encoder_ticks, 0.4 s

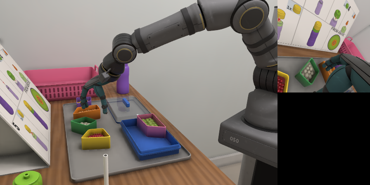R joints 8 39 -38 83 0 35 42, 486 -358 86, 0 2 -100, 26 -96 -1, 69, tips 13 -2 105, 18 80 106, 3 81 105. Torso joints 489. Base. Camera 851 223 368, -65 -69 -32, -73 69 2
2137,2497,1619,2995,2045,2446,2530,69,13,-2,105,18,80,106,3,81,105,489,0,0,2048

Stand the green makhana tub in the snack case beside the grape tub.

2155,2627,1588,2816,2069,2560,2648,69,13,-1,105,18,80,106,3,81,105,489,0,0,2048
